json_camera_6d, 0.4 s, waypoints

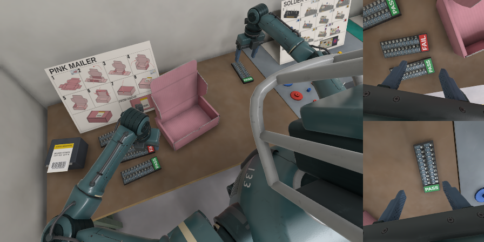R 305 -307 947, 4 54 84, 95 -28 14, 76. L -127 90 718, -2 43 90, 99 10 -3, 67. Base. Camera 1572, -5 -53 -85
{"right": {"position": [0.305, -0.307, 0.947], "rotation": [-0.307, -0.798, 0.519, 0.951, -0.277, 0.136], "gripper": 0.076}, "left": {"position": [-0.127, 0.090, 0.718], "rotation": [0.105, -0.899, 0.426, 0.994, 0.102, -0.031], "gripper": 0.067}, "base": [0.000, 0.000, 0.000]}

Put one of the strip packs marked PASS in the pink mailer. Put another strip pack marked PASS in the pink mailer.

{"right": {"position": [0.316, -0.317, 0.957], "rotation": [-0.291, -0.807, 0.514, 0.956, -0.267, 0.123], "gripper": 0.076}, "left": {"position": [-0.147, 0.115, 0.706], "rotation": [0.556, -0.718, 0.419, 0.830, 0.453, -0.325], "gripper": 0.071}, "base": [0.000, 0.000, 0.000]}
